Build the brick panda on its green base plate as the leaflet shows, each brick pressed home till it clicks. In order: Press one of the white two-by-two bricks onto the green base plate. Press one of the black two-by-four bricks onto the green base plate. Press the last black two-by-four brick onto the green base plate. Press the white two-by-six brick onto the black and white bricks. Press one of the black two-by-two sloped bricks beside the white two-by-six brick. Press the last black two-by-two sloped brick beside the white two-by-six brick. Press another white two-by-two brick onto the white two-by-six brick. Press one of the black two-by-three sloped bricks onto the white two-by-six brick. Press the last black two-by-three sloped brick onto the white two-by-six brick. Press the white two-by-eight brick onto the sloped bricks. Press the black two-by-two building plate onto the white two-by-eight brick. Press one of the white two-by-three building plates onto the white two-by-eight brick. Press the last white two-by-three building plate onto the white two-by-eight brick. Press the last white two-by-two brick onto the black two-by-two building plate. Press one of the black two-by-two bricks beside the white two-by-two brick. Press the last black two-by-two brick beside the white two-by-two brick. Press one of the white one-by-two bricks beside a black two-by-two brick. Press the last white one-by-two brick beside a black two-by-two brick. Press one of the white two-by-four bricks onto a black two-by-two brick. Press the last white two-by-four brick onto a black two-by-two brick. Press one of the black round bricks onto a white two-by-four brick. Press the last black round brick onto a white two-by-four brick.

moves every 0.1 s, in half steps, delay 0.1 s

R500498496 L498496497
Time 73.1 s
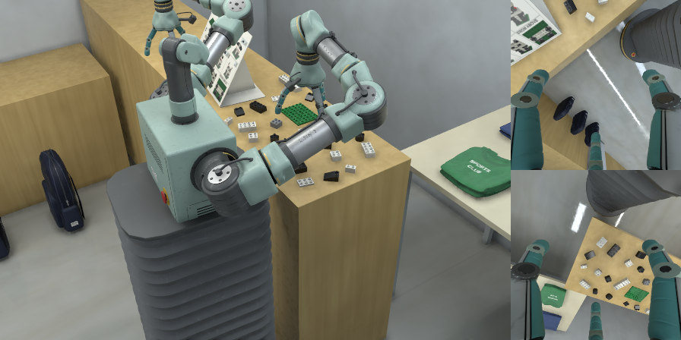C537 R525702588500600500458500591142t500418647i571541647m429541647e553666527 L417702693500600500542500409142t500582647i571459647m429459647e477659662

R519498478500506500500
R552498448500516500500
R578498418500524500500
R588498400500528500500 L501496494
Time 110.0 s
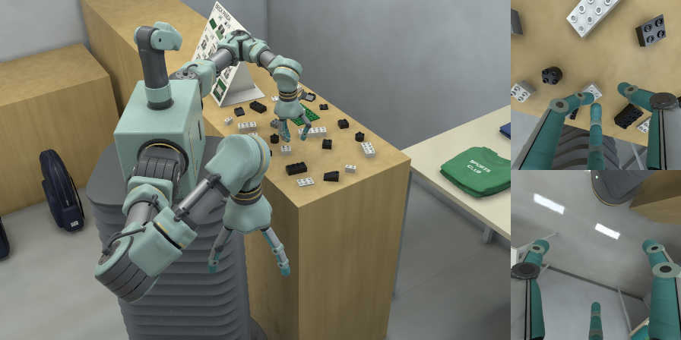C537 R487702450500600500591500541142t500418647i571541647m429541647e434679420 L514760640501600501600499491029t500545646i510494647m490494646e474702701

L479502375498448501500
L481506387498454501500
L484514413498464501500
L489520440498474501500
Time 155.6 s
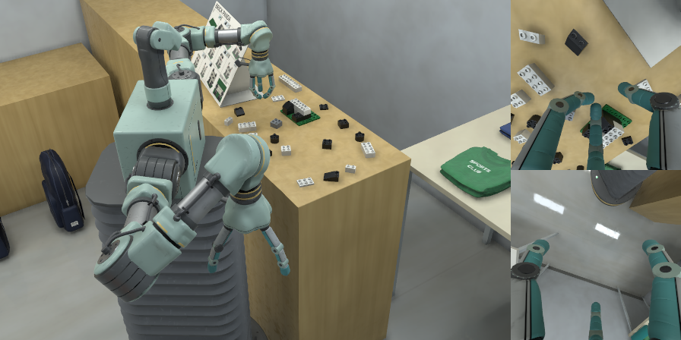C537 R486702450500600500591500541142t500418647i571541647m429541647e434679420 L492757712500600500481500598029t500545646i510494646m490494646e422700708

L496510518500462500500
L496508509500478500500
hold
hold
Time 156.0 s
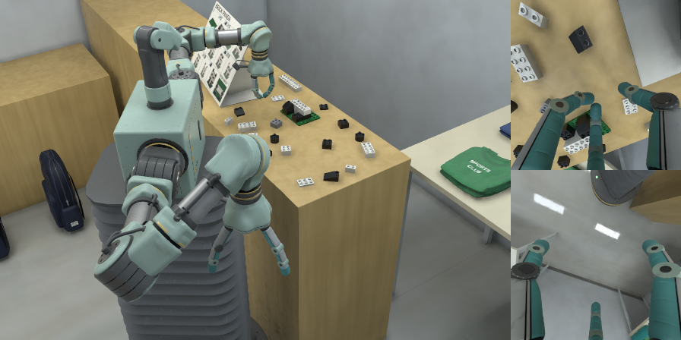C537 R487702450500600500591500541142t500418647i571541647m429541647e434679420 L492759715500600500455500590029t500545646i510494646m490494646e422701708

hold
B500499500
B503492500
B508478500
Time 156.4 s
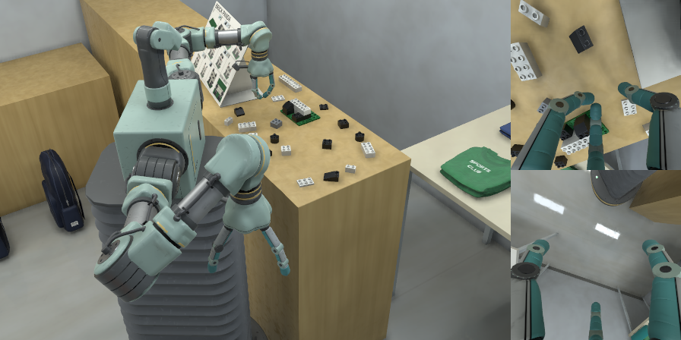C537 R486702450500600500591500541142t500418647i571541647m429541647e434679420 L492759715500600500454500589029t500545646i510494646m490494646e422701708

B513462500
B517451500
B519447500
B518449500
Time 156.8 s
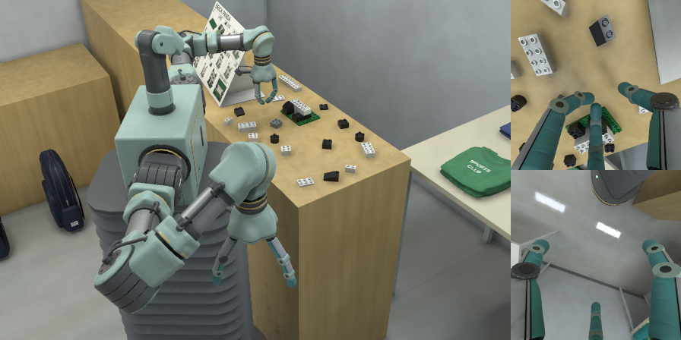C537 R490702438500600500591500541142t500418647i571541647m429541647e437680407 L495760703500600499454501589029t500545646i510494646m490494646e426701695

B515457500
B510471500
hold
hold
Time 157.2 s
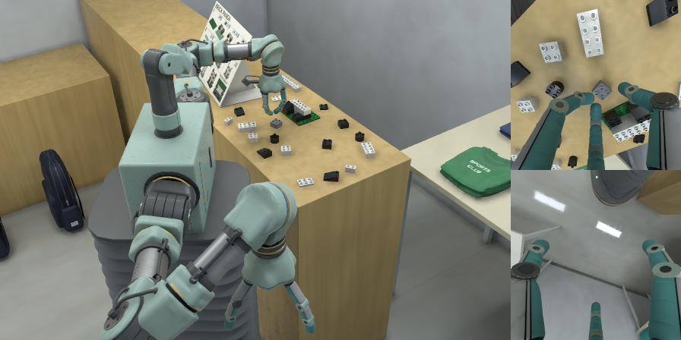C537 R496703416500600501591500541142t500418647i571541647m429541647e443679389 L501758682499600501455499589029t500545646i510494646m490494646e431701677

hold
hold
hold
hold
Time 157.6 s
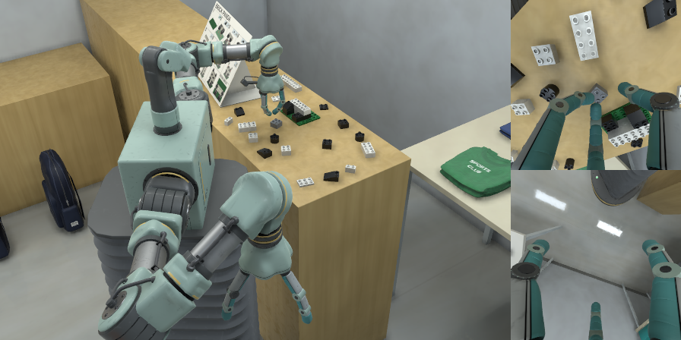C537 R495701420500600500591500541142t500418647i571541647m429541647e443679389 L500760685500600499454501589029t500545646i510494646m490494646e431701677

hold
hold
hold
hold
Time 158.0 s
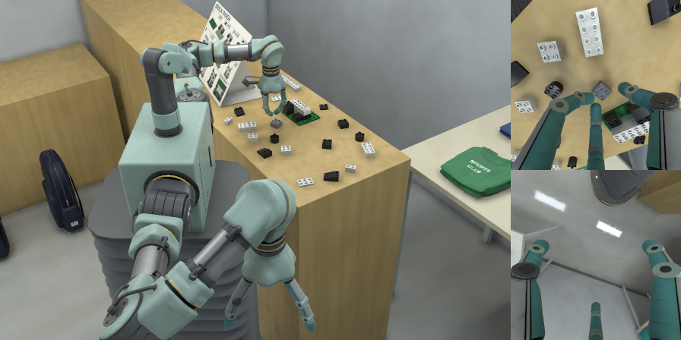C537 R496703418500600501591500541142t500418647i571541647m429541647e443679388 L501759683500600500454500589029t500545646i510494646m490494646e431701676

hold
hold
L497496499500496500500
L483498511500480500500
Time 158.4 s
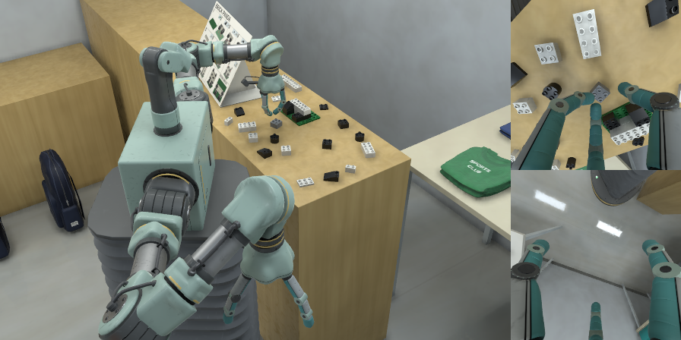C537 R495702419500600500591500541142t500418647i571541647m429541647e443679388 L501759684500600500454500589029t500545646i510494646m490494646e431701676

L470498528500462500500
L454500546500438500500
L446500555500424500500
L440502561500414500500e463518491
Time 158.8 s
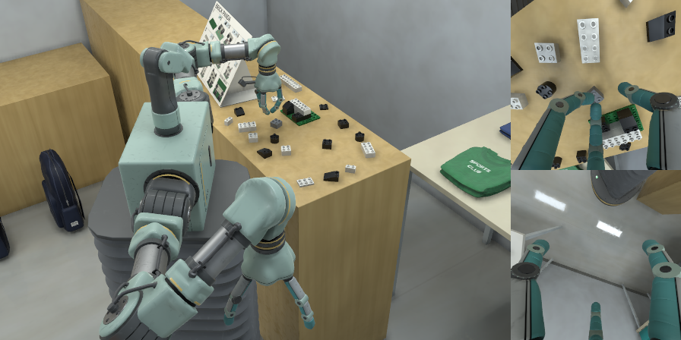C537 R496702419500600500591500541142t500418647i571541647m429541647e443679388 L497759688500600500439500579029t500545646i510494646m490494646e428701676

L438502562500410500500
L438502562502408499500
L440502561502410499500
L442502560500410500500
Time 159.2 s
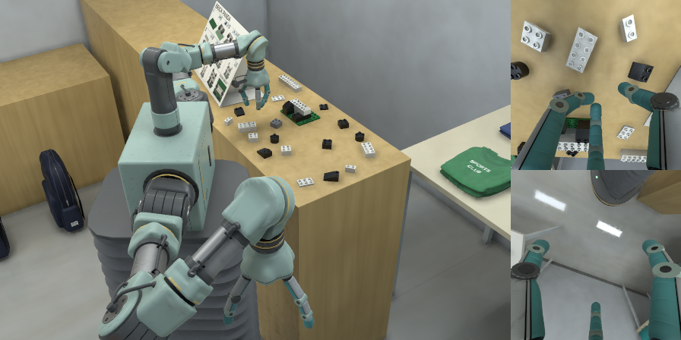C537 R496702419500600500591500541142t500418647i571541647m429541647e443679388 L487760698500600499407500538029t500545646i510494646m490494646e421704674

L446504555500412500500e483516494
L453506547500420500500e488518495
L461510537501430502500e490522494
L472516527501448502500e493518495
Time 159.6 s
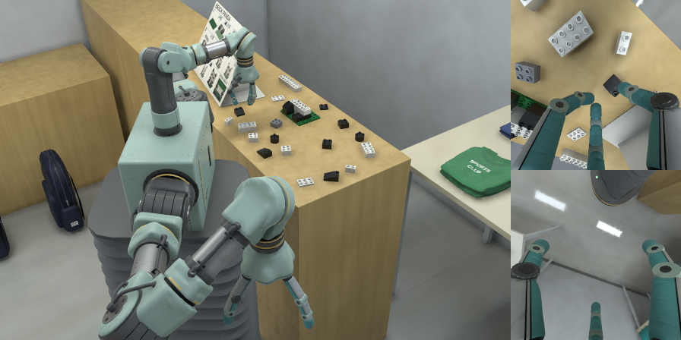C537 R496702419500600500591500541142t500418647i571541647m429541647e443679388 L478761708500600500401500487029t500545646i510494646m490494646e418706673

L481518520500462500500
L490512510500480500500
hold
L496498500502498499500
